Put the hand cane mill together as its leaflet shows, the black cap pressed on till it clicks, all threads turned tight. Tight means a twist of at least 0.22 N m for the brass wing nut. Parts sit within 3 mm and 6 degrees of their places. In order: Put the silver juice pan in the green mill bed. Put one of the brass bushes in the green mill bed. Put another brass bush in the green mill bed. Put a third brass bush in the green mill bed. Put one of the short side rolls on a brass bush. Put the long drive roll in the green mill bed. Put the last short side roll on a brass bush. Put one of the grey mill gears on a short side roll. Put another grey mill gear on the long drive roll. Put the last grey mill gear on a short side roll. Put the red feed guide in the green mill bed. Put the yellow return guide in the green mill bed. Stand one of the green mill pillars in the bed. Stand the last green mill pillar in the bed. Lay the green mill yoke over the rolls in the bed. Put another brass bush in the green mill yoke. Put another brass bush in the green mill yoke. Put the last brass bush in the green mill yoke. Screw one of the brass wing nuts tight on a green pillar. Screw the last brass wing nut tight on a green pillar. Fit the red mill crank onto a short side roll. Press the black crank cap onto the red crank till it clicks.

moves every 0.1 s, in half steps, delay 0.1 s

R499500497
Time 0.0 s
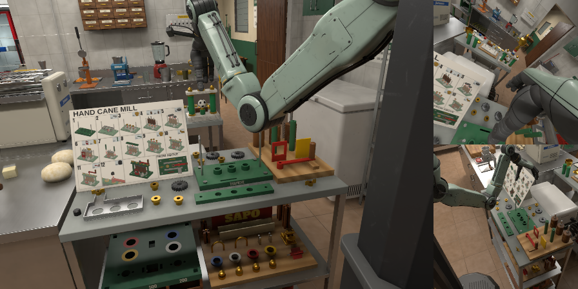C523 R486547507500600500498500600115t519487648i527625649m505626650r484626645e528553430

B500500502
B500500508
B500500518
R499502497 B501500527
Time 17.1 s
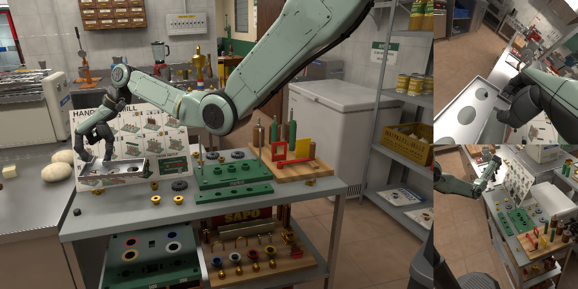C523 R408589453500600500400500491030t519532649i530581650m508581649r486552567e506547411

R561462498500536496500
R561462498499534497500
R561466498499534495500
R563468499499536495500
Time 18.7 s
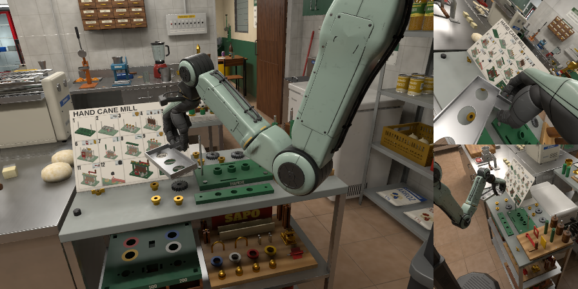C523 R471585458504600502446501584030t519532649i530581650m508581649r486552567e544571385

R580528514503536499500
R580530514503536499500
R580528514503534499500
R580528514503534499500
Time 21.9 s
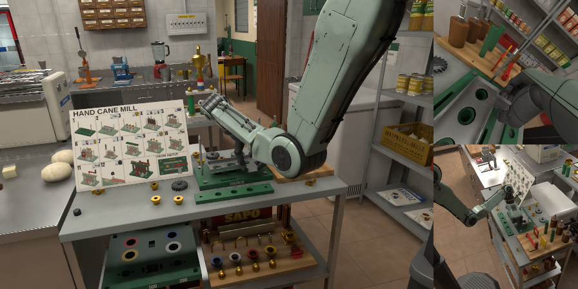C523 R526617481501600499598500521030t519532649i530581650m508581649r486552567e543568398

hold
hold
hold
R500500500501500503500
hold
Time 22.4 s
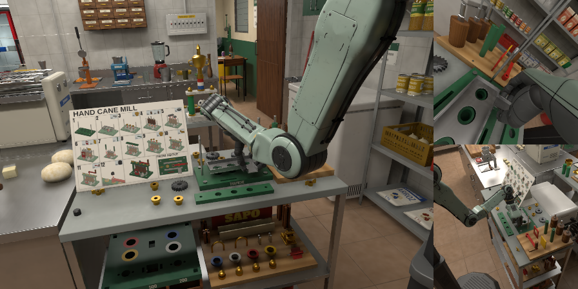C523 R526618481500600499598500522030t520532649i531581650m508581649r486552567e543568398

R500498500
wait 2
R500498500502500501500
R500500500505500503500
R501502498508500502500
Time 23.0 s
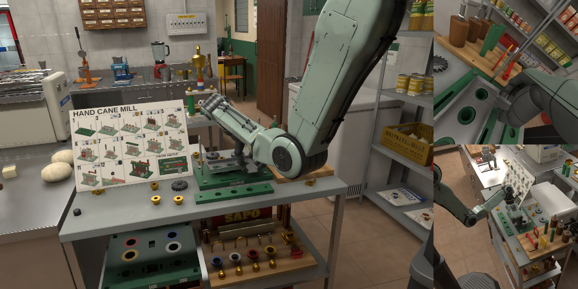C523 R526618481499600500598501522030t520532649i531581650m508581649r486552567e543568398

R502502497510500503500
R502502497509502505500
R501504498
R500508500
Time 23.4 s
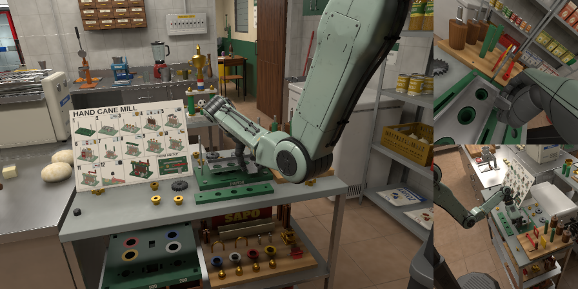C523 R526618481497600506598502521030t520532649i531581650m508581649r486552567e545570395

R500510500
R500510500
R501508498
R500508500
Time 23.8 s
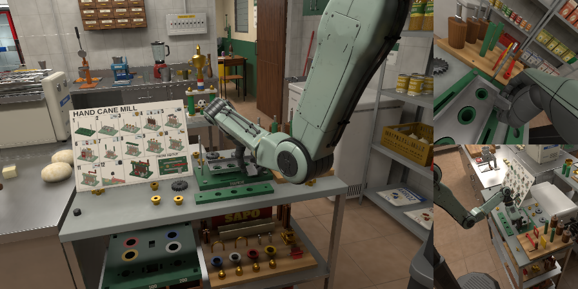C523 R526620481497600506598502521030t520532649i531581650m508581650r486552567e545570395

R500510500
R500512500
R500512500
R499512502
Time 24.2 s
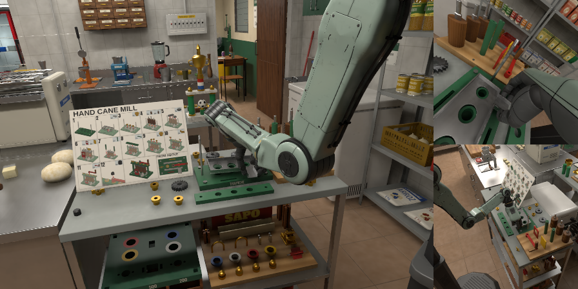C523 R526622481496600506598502521030t520532648i531581650m508582650r486552567e546570394

hold
hold
hold
R501500498t501515496i499492498m500493498
